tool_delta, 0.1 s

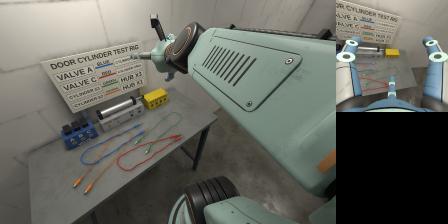R -36 184 472, -35 37 86, 93 19 30, 142, tips 0 -80 147, 69 40 147, -69 40 147. Base. Camera 704, 0 68 73, 100 0 0

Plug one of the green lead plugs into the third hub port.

R484464502512495485481t500512500i490494500m510494500 B500500500
